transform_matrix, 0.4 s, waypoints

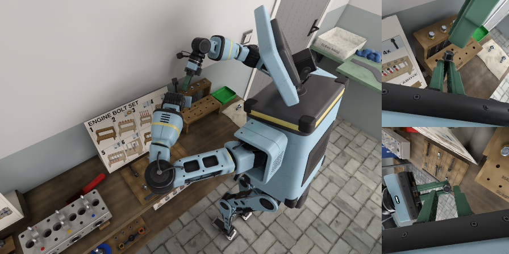R 485 143 310, -16 60 -78, 42 -68 -61, 30. L 462 177 265, 40 -65 -65, -82 -57 7, 9. Base. Camera -86 753 1002, 42 -50 -76, -71 -70 7
right matrix: 0.896 0.417 -0.155 0.485 0.420 -0.678 0.604 0.143 0.146 -0.606 -0.782 0.310; gripper: 0.030
left matrix: 0.419 -0.817 0.396 0.462 -0.500 -0.572 -0.651 0.177 0.758 0.075 -0.648 0.265; gripper: 0.009
base: 0.000 0.000 0.000

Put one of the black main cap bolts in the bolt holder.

right matrix: 0.896 0.417 -0.155 0.476 0.420 -0.678 0.603 0.155 0.147 -0.605 -0.782 0.288
left gripper: 0.000
